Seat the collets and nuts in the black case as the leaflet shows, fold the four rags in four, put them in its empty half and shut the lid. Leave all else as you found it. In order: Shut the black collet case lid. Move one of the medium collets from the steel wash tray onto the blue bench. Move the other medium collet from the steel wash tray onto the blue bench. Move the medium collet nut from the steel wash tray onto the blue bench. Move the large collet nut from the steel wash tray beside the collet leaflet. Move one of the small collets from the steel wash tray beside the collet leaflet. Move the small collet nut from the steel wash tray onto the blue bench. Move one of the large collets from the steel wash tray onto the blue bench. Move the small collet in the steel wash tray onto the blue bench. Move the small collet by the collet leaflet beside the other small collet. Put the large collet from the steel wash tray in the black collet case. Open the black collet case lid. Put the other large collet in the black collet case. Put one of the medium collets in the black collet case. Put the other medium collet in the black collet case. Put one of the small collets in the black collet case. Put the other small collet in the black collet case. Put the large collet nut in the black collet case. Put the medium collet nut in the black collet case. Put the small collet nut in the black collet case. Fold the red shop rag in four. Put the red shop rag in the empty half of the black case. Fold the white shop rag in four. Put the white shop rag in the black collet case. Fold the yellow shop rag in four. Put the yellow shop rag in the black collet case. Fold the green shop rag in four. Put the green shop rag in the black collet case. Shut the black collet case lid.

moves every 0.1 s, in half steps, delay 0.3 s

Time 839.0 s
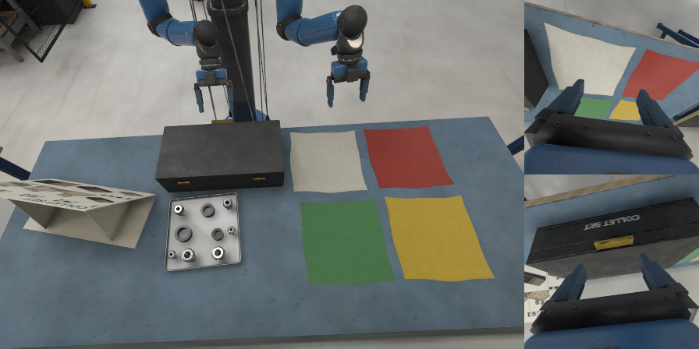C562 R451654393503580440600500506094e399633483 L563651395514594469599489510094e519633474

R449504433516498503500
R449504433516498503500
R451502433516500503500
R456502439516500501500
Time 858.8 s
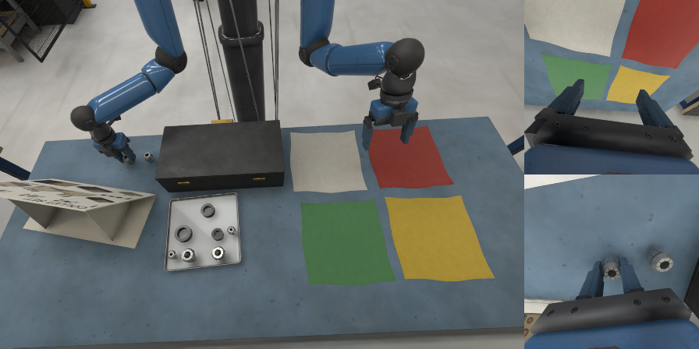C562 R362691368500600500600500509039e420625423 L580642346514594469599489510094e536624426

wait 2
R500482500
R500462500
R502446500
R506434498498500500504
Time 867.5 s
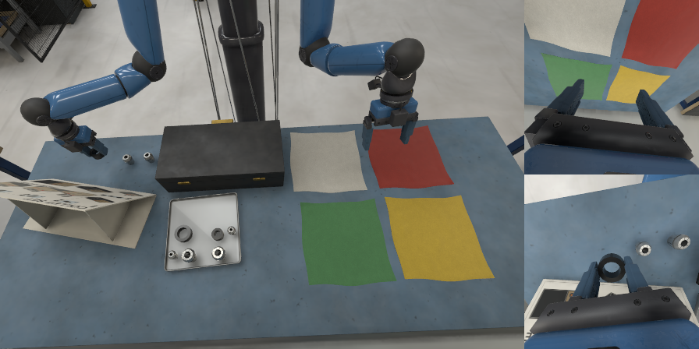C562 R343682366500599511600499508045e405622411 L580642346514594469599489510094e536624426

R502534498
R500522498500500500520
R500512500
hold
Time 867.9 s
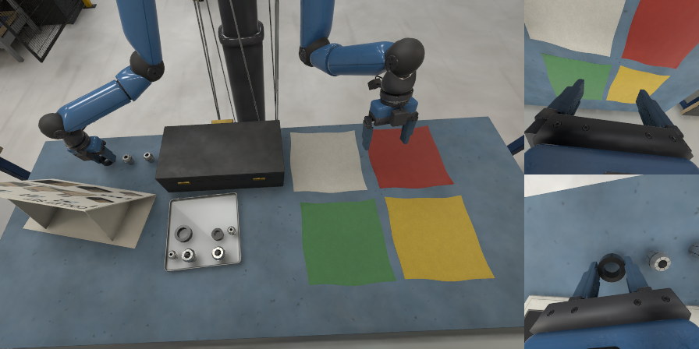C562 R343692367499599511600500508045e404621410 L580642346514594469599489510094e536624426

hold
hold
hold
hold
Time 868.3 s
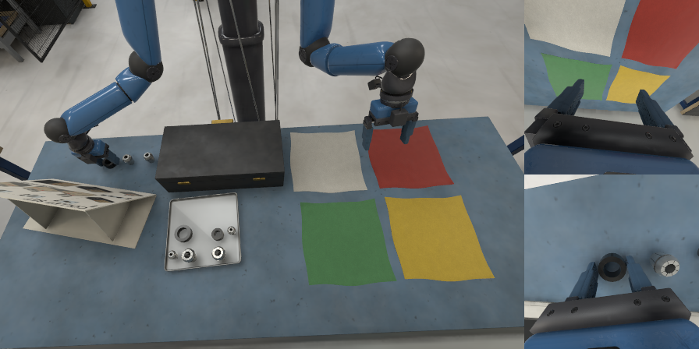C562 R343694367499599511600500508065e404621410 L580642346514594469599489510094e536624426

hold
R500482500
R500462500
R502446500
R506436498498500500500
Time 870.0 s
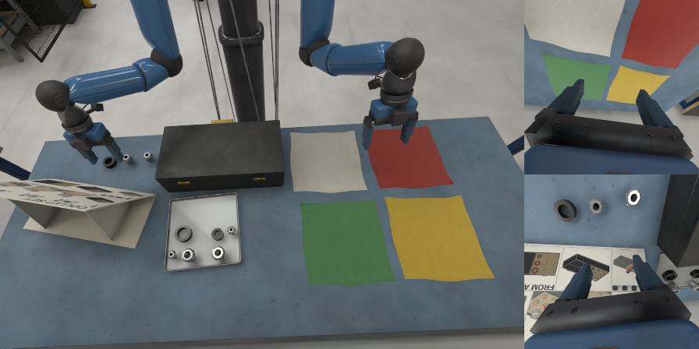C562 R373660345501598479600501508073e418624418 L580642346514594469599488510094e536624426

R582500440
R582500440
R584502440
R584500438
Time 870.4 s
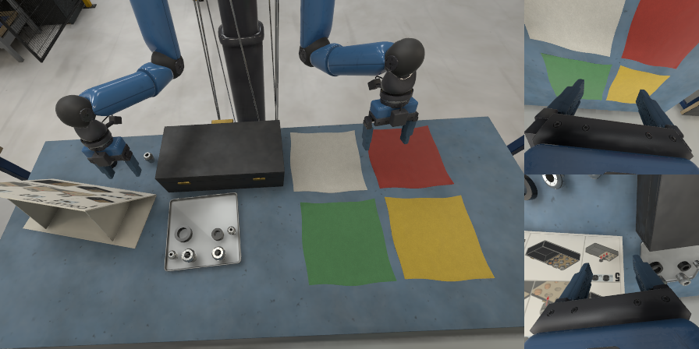C562 R391660331501598479600501508073e419624415 L580642346514594469599488510094e536624426

R582500438
R582500440
R582504440
R576510439
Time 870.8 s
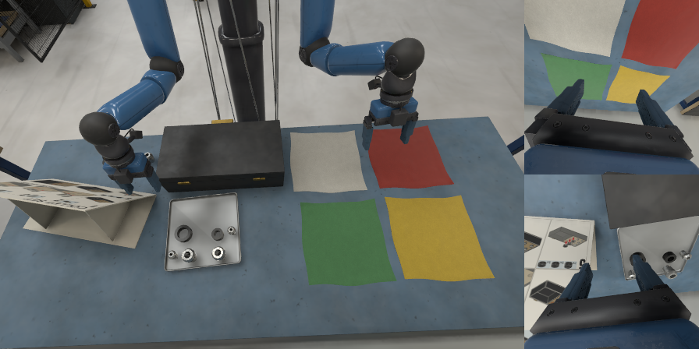C562 R409660318501598479600501508073e420623407 L580642346514594469599488510094e536624426

R556534442504500500500
R536560445510500499500
R515576457512500499500
R500580470512500501500
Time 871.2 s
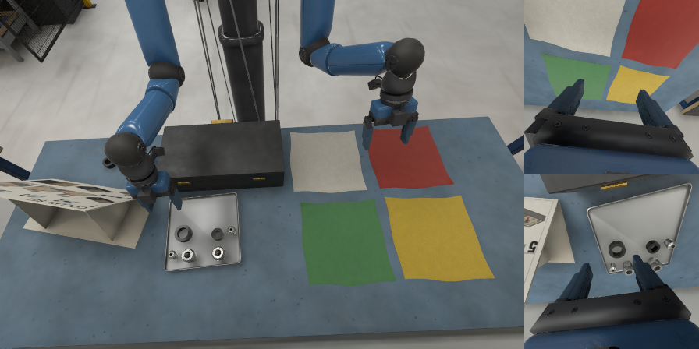C562 R426665303501598482600501508073e423619395 L580642346514594469599489510094e536624426

R495576482
R495568490502500500500
R496556498
R498546500
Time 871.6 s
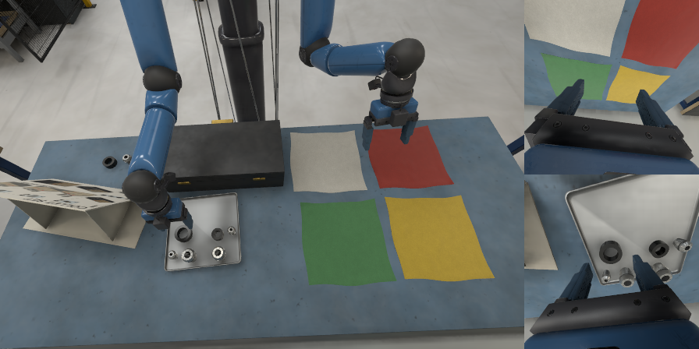C562 R427681297500599489600500508073e424614383 L580642346514594469599488510094e536624426

R498536502
R498524500
R500512498
hold
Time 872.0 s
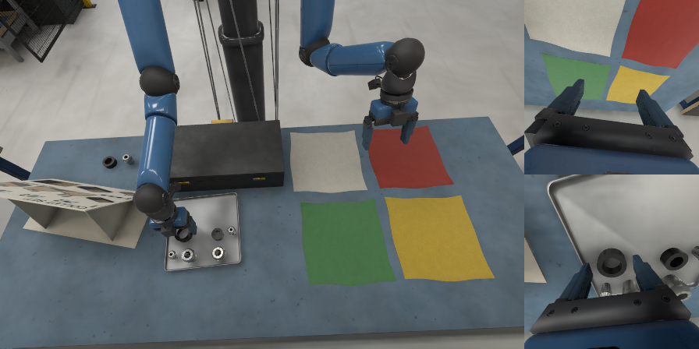C562 R427692297501599490600500508073e424612380 L580642346514594469599489510094e536624426

hold
R500500502500500500460
R500500502500500500460
R500500500500500500460
hold
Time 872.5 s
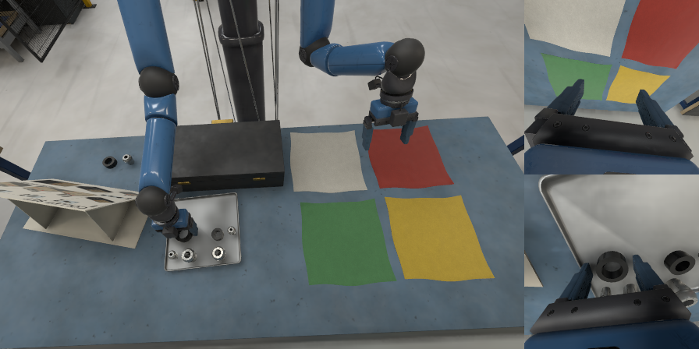C562 R427693297501599489600500508073e424612380 L580642346514594469599489510094e536624426

R500498500500500500460
R500498502500500500490
R500498500500500500490
R500498500500500500490
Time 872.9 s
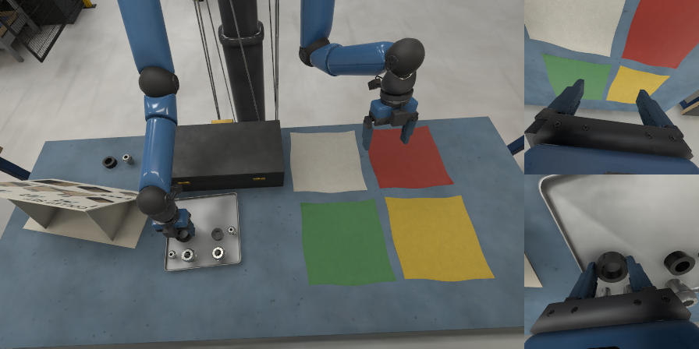C562 R427693297501599489600500508052e424612380 L580642346514594469599489510094e536624426

hold
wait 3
R500480500
R500460500
R500442502
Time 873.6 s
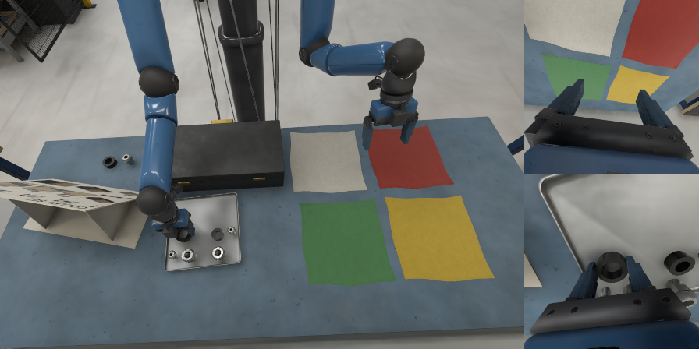C562 R427693297501599490600500508052e424612380 L580642346514594469599489510094e536624426

R500428506
R501414514496500498500
R501404520492500499500
R498404532488500499500
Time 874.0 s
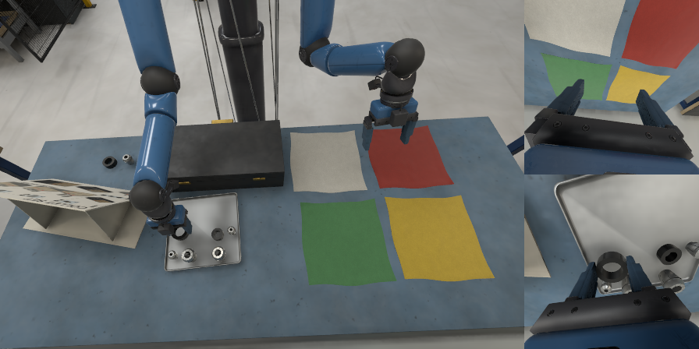C562 R427679297501599489600500508052e424614383 L580642346514594469599489510094e536624426

R491410543488500499500
R468432556492500499500
R446456566
R431480571
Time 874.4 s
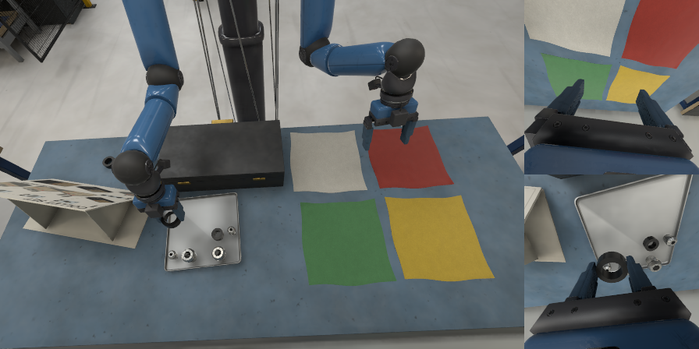C562 R425659305502598480600500508052e424619394 L580642346514594469599489510094e536624426

R423494571
R421500572
R423502571
R423502573
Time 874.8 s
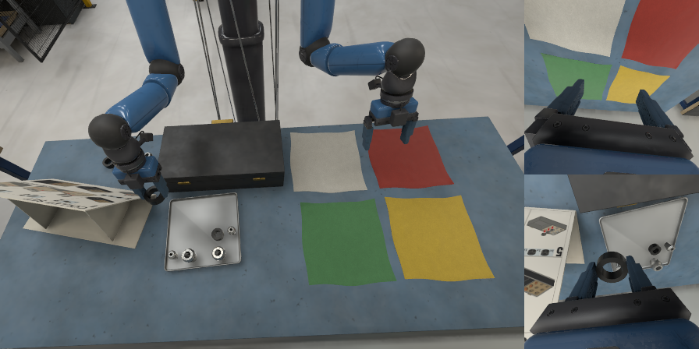C562 R410654321503598479600499508052e420622406 L580642346514594469599489510094e536624426

R421500574
R421502572
R421506570
R418522562502500502500
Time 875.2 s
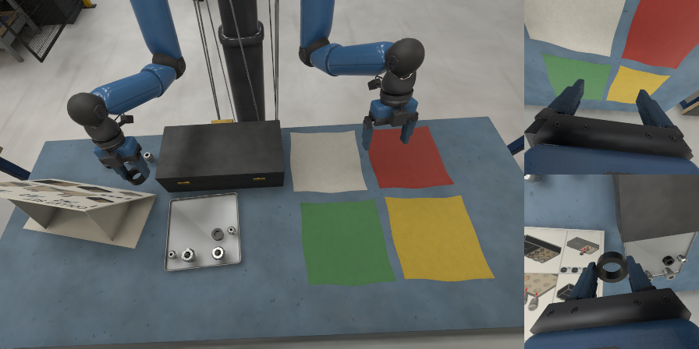C562 R395655335503598479600499508052e420624417 L580642346514594469599489510094e536624426

R419542550506500502500
R424560535510500501500
R431574521512500503500
R447584512512500503500
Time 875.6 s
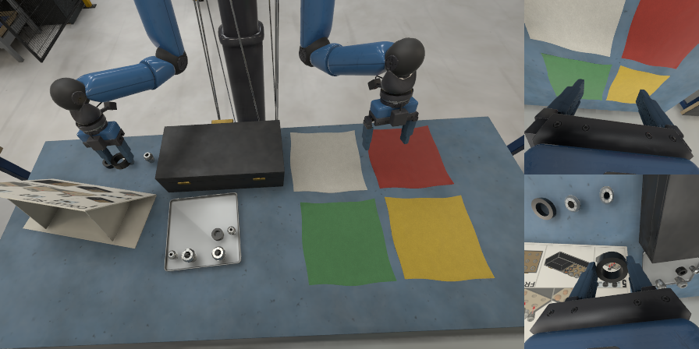C562 R377660348503598481600499508052e420624422 L580642346514594469599489510094e536624426

R462586509508500501500
R480578505
R492570503
R498558502500502502500
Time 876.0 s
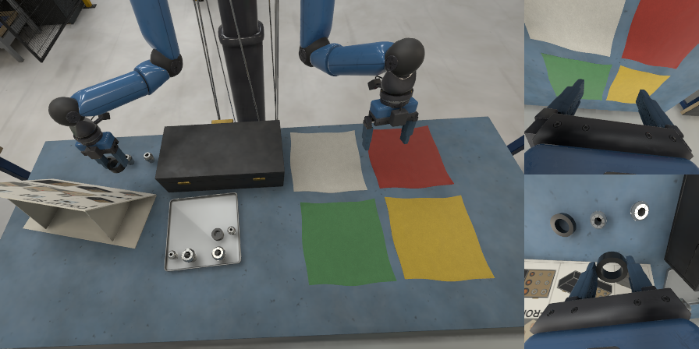C562 R365680352502599489600499509052e417624418 L580642346514594469599489510094e536624426

R500546502
R500536500
R498526500500500500521
R500512500
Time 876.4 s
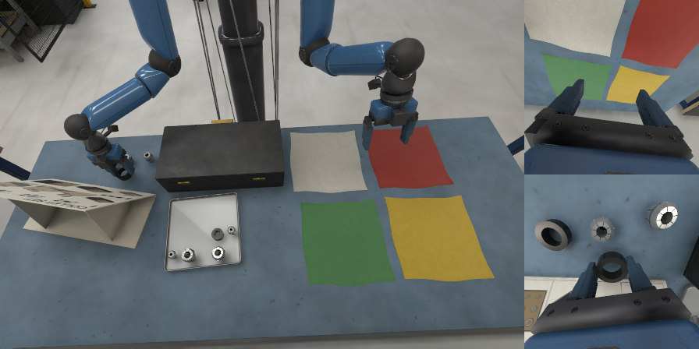C562 R364691352501599489600500508052e416624418 L580642346514594469599489510094e536624426

hold
hold
hold
hold
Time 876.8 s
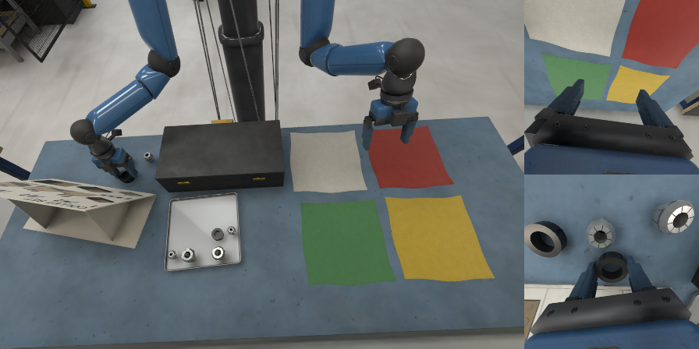C562 R364695352501599489600500508067e416624417 L580642346514594469599489510094e536624426

hold
hold
R500480500
R500460500
R500442500
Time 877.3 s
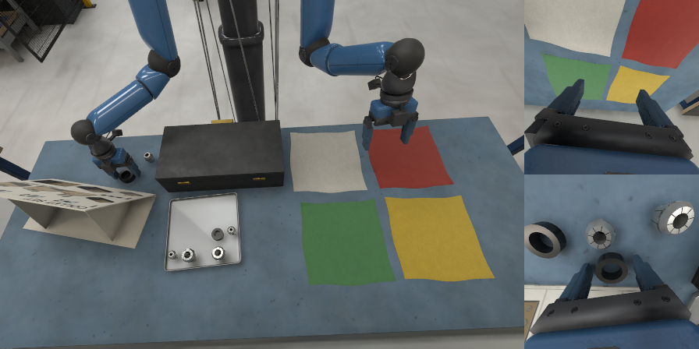C562 R364695352501599489600500508073e416624417 L580642346514594469599489510094e536624426

R506430500500500500490
R522418497496500500500
R540412491492500499476
R559418486490498499500
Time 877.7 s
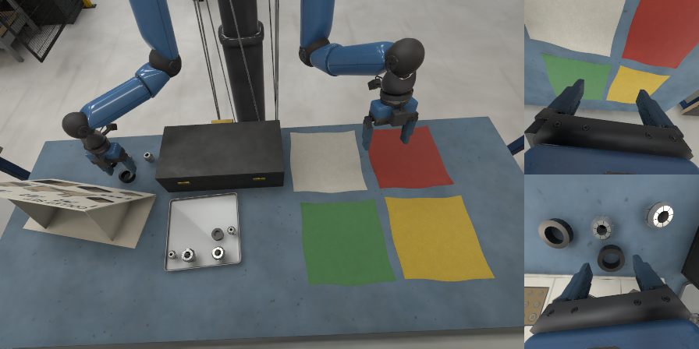C562 R365682352501599489600500508073e417624418 L580642346514594469599489510094e536624426

R573428481488496499473
R582448472490486499500
R588466464494476498500
R591484458498468498500
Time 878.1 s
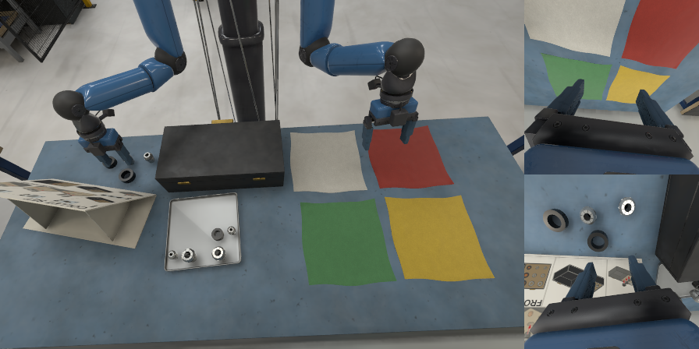C562 R377664349501598482600501509046e421625423 L580642346514594469599488510094e536624426

R593496452500464498500
R595500447500464498500
R597500449500464498500
R597500449500464498500
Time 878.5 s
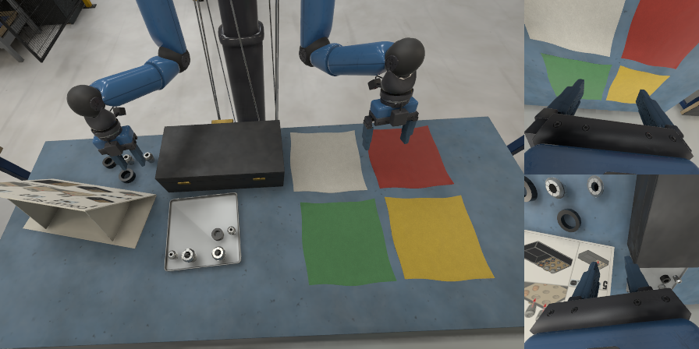C562 R396660340505598480595501531046e422625423 L580642346514594469599488510094e536624426

R595500449500464498500
R595500449500462498500
R597500449500462498500
R595502449500464500500
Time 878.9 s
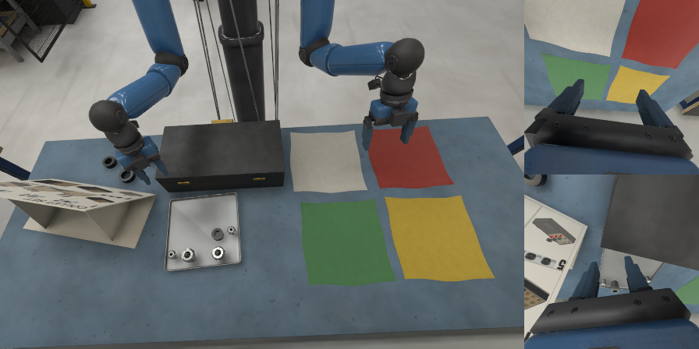C562 R417660329511598483583500555046e422624415 L580642346514594469599488510094e536624426

R595502449500464500500
R595500451500464498500
R593502452498464498500
R581510454500464500500
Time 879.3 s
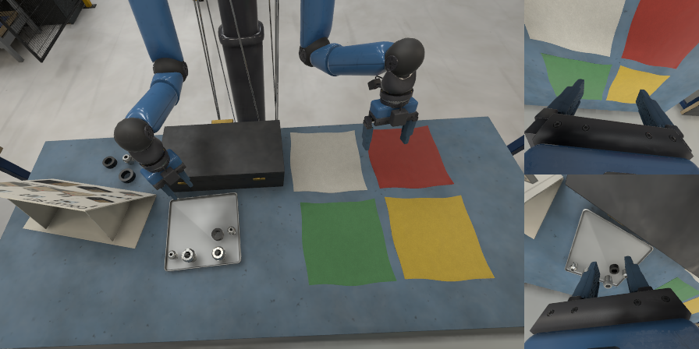C562 R438660318515598487565500576046e425622403 L580642346514594469599488510094e536624426

R567520459500464504500
R552526468503466508500
R536530473503468512500
R528534474503468514500
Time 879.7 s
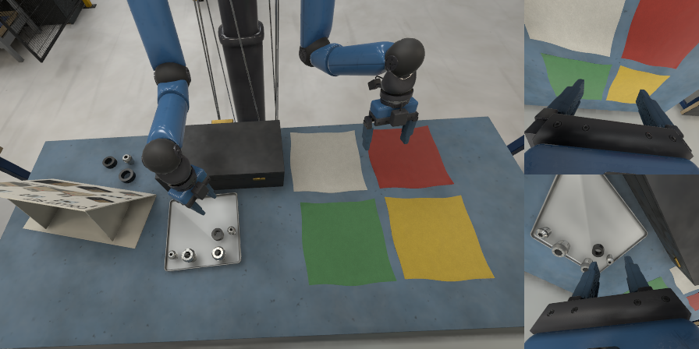C562 R456662308516598492542501591046e430617390 L580642346514594469599488510094e536624426

R524538476503468514500
R521540479501468514500
R519544481501470514500
R515552487501478510500
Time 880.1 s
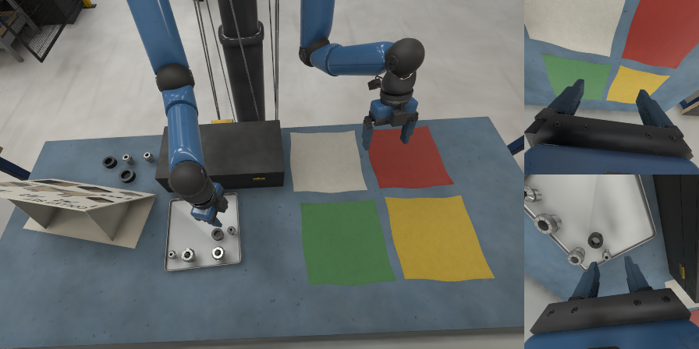C562 R463670302508600498518500598046e436611380 L580642346514594469599488510094e536624426

R509558491500488506500
R504556496
R502548498
R500538498
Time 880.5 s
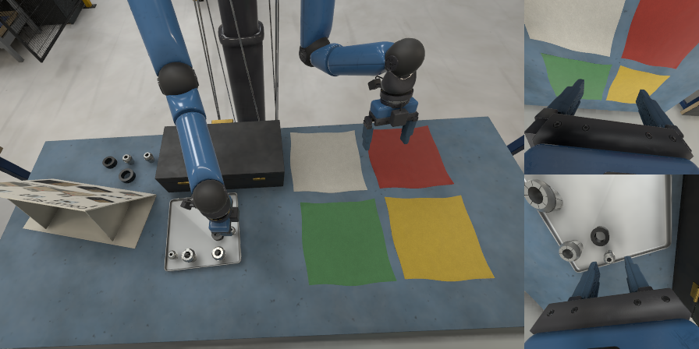C562 R466682299500600500500500600046e441605372 L580642346514594469599489510094e536624426

R500526500
R500512500
hold
hold
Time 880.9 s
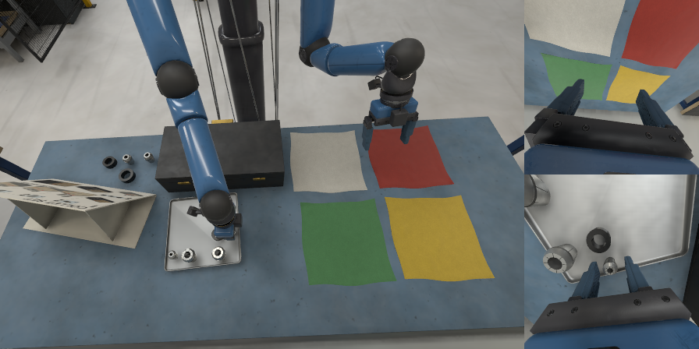C562 R467691298500600500500500600046e443601368 L580642346514594469599489510094e536624426

R500500502500500500460
R500500500500500500460
R500500500500500500460
hold
R500500500500500500461
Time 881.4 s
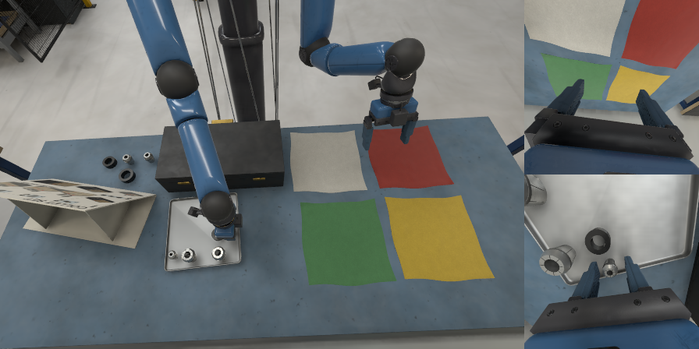C562 R467692298500600500500500600046e443601368 L580642346514594469599489510094e536624426

hold
hold
hold
hold
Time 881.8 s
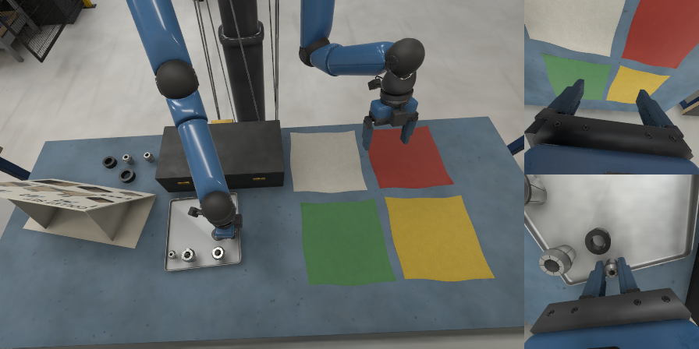C562 R467692298500600500500500600025e443600367 L580642346514594469599489510094e536624426

hold
R500480500
R500460502
R498444504
R496434504500502500500
R492440507500512496500
R491450511500522494500
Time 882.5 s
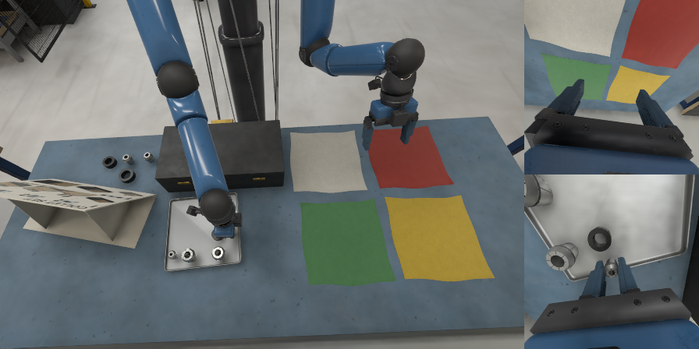C562 R467686298500600500500500600025e442605372 L580642346514594469599489510094e536624426

R489458513497528492500
R485464511497532490500
R485466513497534490500
R485466515497534492500
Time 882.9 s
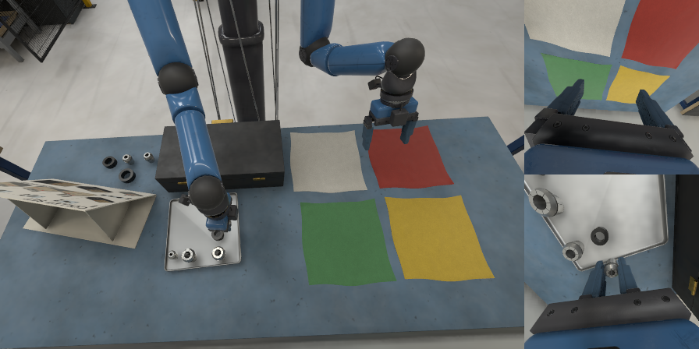C562 R465673300503600498512502599025e438609378 L580642346514594469599489510094e536624426

R485468515497534492500
R485470515497534490500
R483472517497532490500
R481474517497532490500
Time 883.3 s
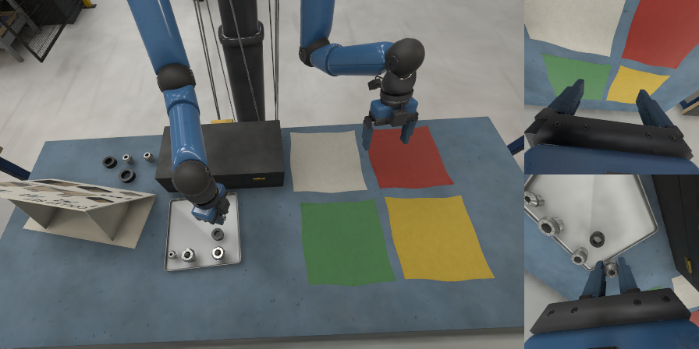C562 R462665303509599494537502593025e435614384 L580642346514594469599489510094e536624426

R477476518497532492500
R472476524497532492500
R453478541498530496500
R432482561500528500500
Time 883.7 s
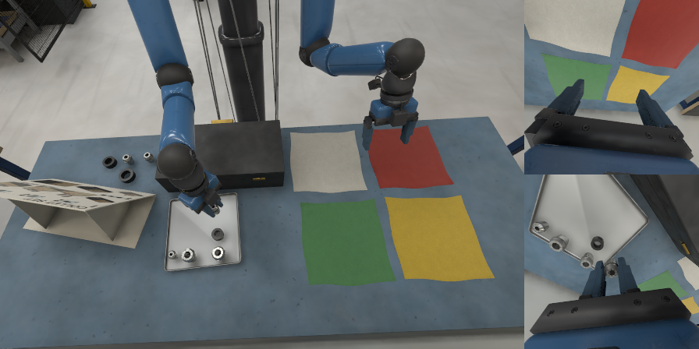C562 R458659307514598489560501580025e431617391 L580642346514594469599489510094e536624426

R425490569500526500500
R423496569500526500500
R421500570502526500500
R423502569502524500500
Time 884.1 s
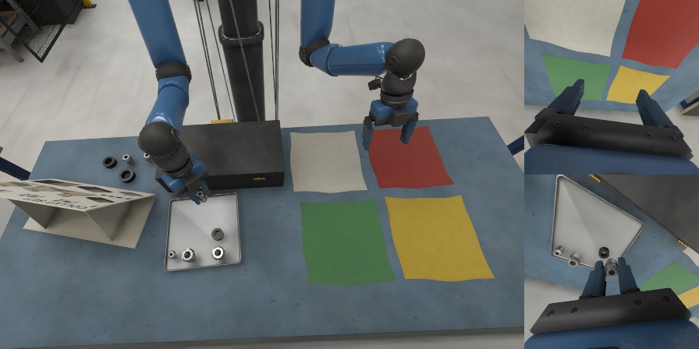C562 R444655319513598483578500562025e426622404 L580642346514594469599489510094e536624426

R423502569500524502500
R423502569500526502500
R423502569502526502500
R421500570502524502500
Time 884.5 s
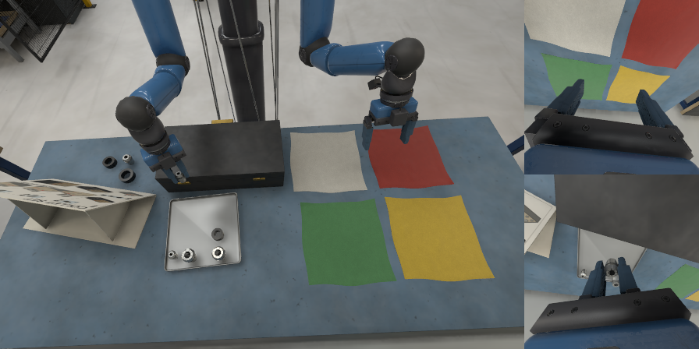C562 R426655334510598481589499546025e423624421 L580642346514594469599489510094e536624426

R421500570500524502500
R421502572500526502500
R423506571502526502500
R440508558502520500500
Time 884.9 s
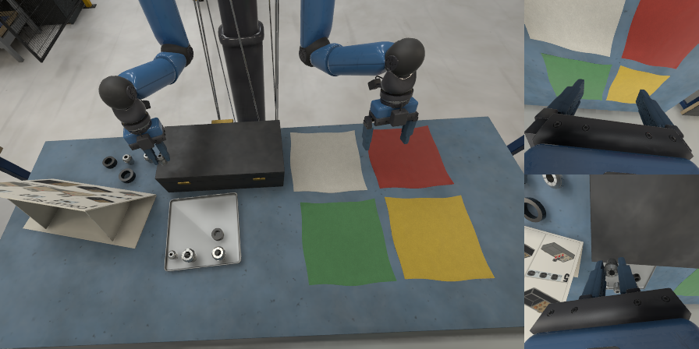C562 R411655348507598480595499530025e426624435 L580642346514594469599489510094e536624426

R470506530500510502500
hold
hold
hold
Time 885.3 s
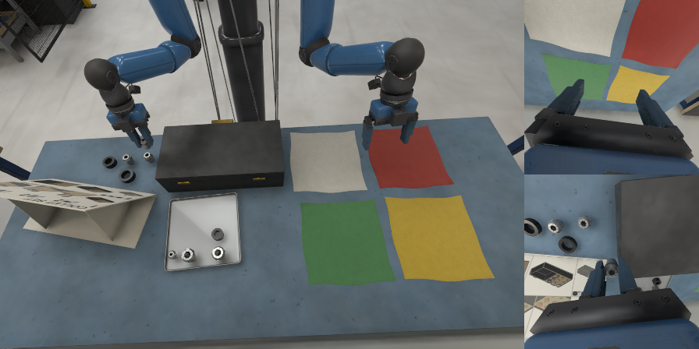C562 R397656362503598479599499513025e431623441 L580642346514594469599489510094e536624426

hold
hold
R498500500
hold
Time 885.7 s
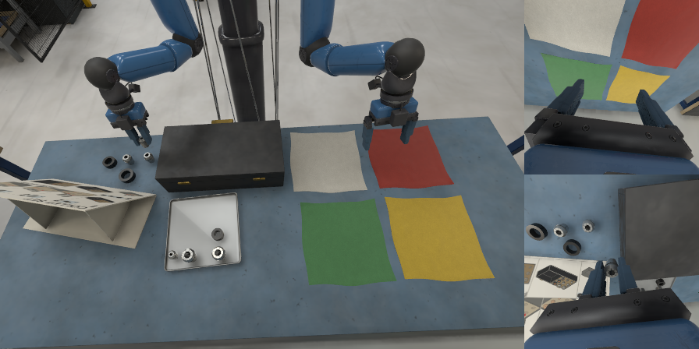C562 R397656362502598479599500513025e431623441 L580642346514594469599489510094e536624426

hold
hold
R500484500500500500521
R500464502
R500446500
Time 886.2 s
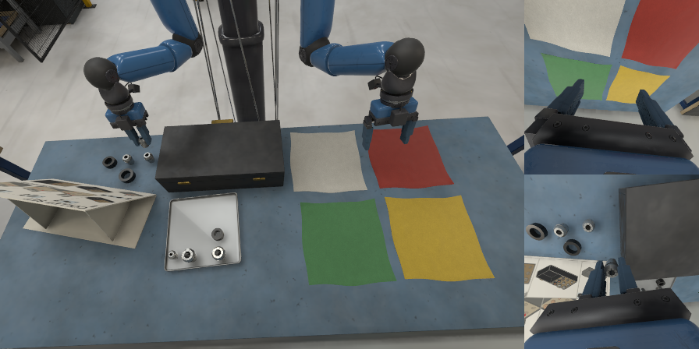C562 R396656362502598479599500513025e431623441 L580642346514594469599489510094e536624426

R498446496500502498528
R493488482500504498500
R490540467502504500522
R501564452502506500500
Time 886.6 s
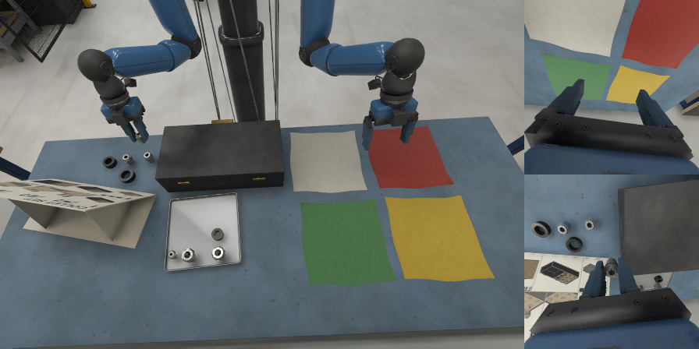C562 R396647362502598479599500513029e429624437 L580642346514594469599489510094e536624426

R520566444500506500500
R544544439
R564518434
R576504433
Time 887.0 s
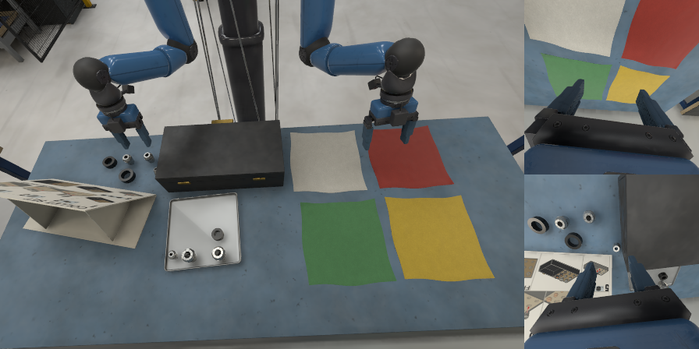C562 R396656353502598480600499509058e426624433 L580642346514594469599489510094e536624426

R578500435
R578500435
R576500433
R576498433
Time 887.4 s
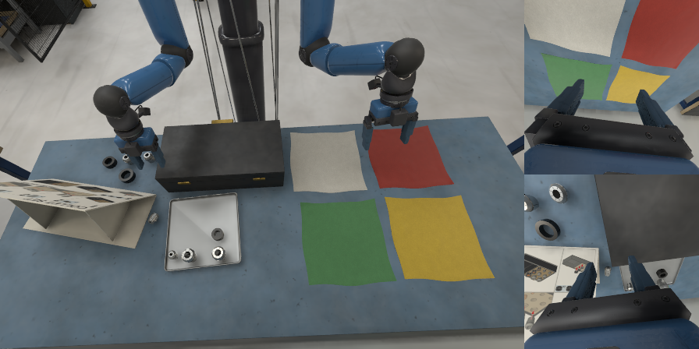C562 R410660339502598480600500508058e423625425 L580642346514594469599488510094e536624426

R578498433
R576498435
R576500435
R574508435
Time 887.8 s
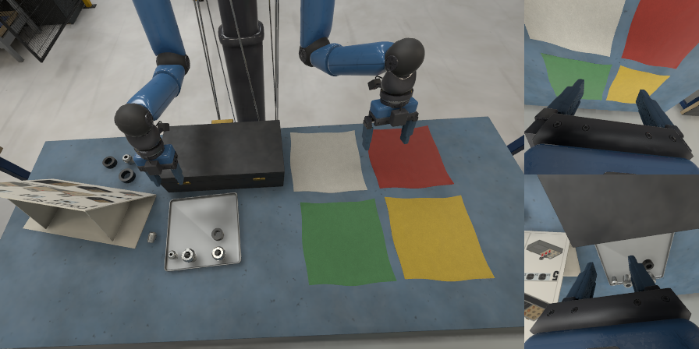C562 R429660322502598480600500508058e424623411 L580642346514594469599488510094e536624426

R570520435500500500500
R558540440506500500500
R548558447510500499500
R537568455512500499500
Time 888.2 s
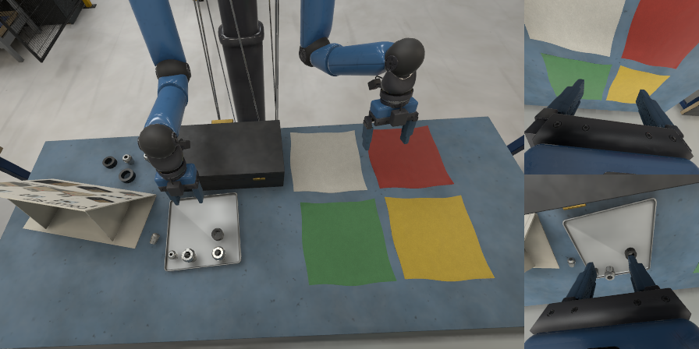C562 R444662309502598480600500508058e429619396 L580642346514594469599488510094e536624426

R526572464510500499500
R515570479506498500500
R507564489
R502556496
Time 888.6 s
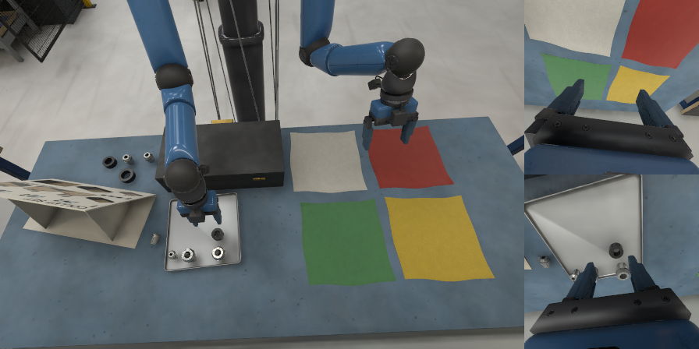C562 R454675298501599488600500508058e434612381 L580642346514594469599488510094e536624426

R500546500
R498534502
R498524502
R498512500
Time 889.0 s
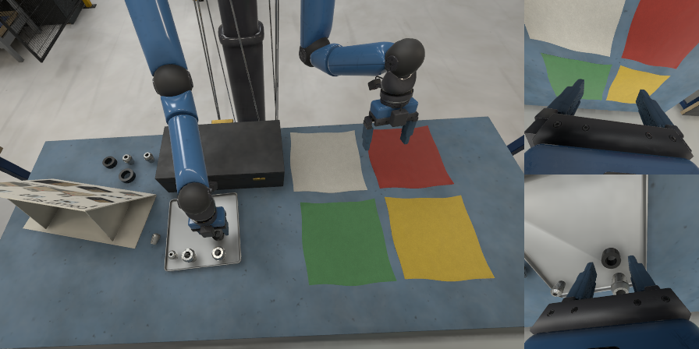C562 R455689295501600490600500508058e436608376 L580642346514594469599489510094e536624426

hold
R500500500
R500500502500500500460
R500498500500500500460
